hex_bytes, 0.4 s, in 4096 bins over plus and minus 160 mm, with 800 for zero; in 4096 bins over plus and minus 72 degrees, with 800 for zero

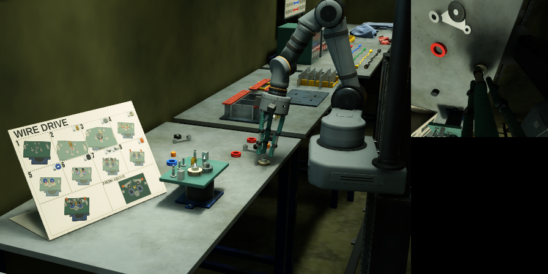R 210 650 1870, -18 97 -14, 86 23 46, 34. Base. Camera 699, 0 31 95, 100 -1 0

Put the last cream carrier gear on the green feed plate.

8108358E9800800800C86800800800
